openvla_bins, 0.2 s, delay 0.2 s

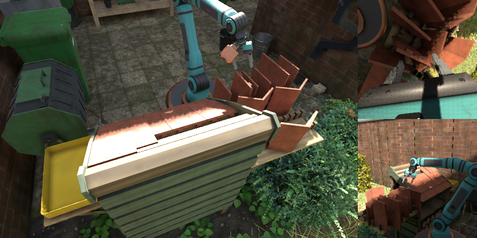R 350 -288 1111, 31 78 54, 87 -1 -49, 72. Base. Camera 1630, 0 -66 -75

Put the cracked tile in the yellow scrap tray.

101 142 128 125 146 135 166 128 128 128
